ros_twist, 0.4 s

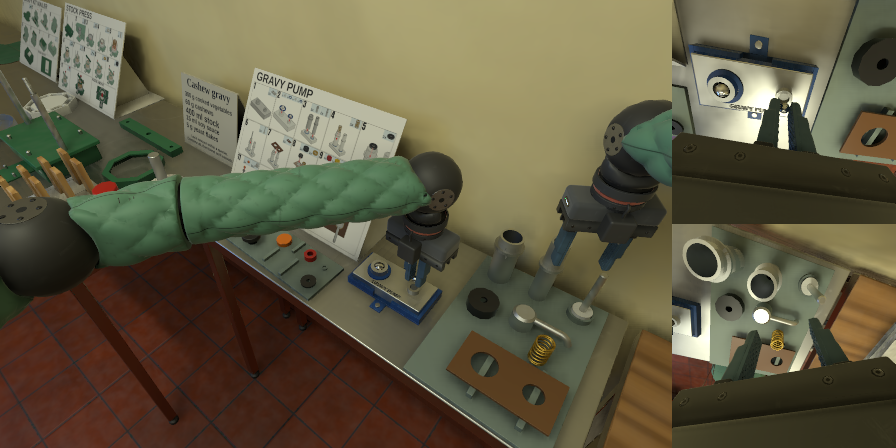R 784 -654 167, 0 0 -100, -1 -100 0, 58. L 797 -414 71, 0 0 -100, -56 -83 0, 12. Base. Camera 310 -367 637, 72 14 -68, 16 -99 -3

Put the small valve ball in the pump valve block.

right_twist: {linear: {x: 0.000, y: 0.000, z: 0.000}, angular: {x: 0.00, y: 0.00, z: 0.00}}
right_gripper: {position: 0.058}
left_twist: {linear: {x: 0.000, y: 0.000, z: -0.038}, angular: {x: 0.00, y: 0.00, z: 0.00}}
left_gripper: {position: 0.009}
cmd_vel: {linear: {x: 0.000, y: 0.000}, angular: {z: 0.000}}
